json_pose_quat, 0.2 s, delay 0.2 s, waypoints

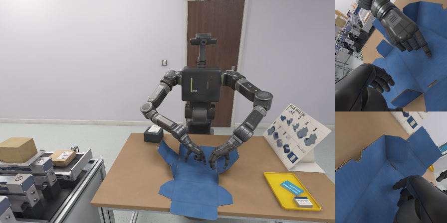R 464 -10 13, 15 1 -99, 2 100 1, 72, tips 15 -14 121, 15 104 124, 6 44 74, -10 40 66, -22 39 60. L 580 111 87, 21 -1 -98, 2 100 0, 43, tips 15 -16 125, 21 -77 126, 4 -71 125, -12 -75 122, -27 -75 110. Base. Camera 1407 0 727, -91 -17 -37, -17 98 -3
{"right": {"position": [0.464, -0.010, 0.013], "rotation": [0.077, 0.008, 0.997, 0.003], "gripper": 0.072, "thumb": [0.015, -0.014, 0.121], "index": [0.015, 0.104, 0.124], "middle": [0.006, 0.044, 0.074], "ring": [-0.010, 0.040, 0.066], "little": [-0.022, 0.039, 0.060]}, "left": {"position": [0.580, 0.111, 0.087], "rotation": [0.106, 0.010, 0.994, -0.002], "gripper": 0.043, "thumb": [0.015, -0.016, 0.125], "index": [0.021, -0.077, 0.126], "middle": [0.004, -0.071, 0.125], "ring": [-0.012, -0.075, 0.122], "little": [-0.027, -0.075, 0.110]}, "base": [0.000, 0.000, 0.000]}

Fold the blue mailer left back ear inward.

{"right": {"position": [0.460, -0.015, -0.001], "rotation": [0.072, 0.007, 0.997, -0.001], "gripper": 0.057, "thumb": [0.017, -0.008, 0.123], "index": [0.017, 0.092, 0.127], "little": [-0.021, 0.039, 0.059]}, "left": {"position": [0.588, 0.110, 0.071], "gripper": 0.026, "thumb": [0.015, -0.024, 0.125], "index": [0.021, -0.067, 0.126], "middle": [0.004, -0.062, 0.125], "ring": [-0.012, -0.065, 0.122], "little": [-0.027, -0.068, 0.110]}}
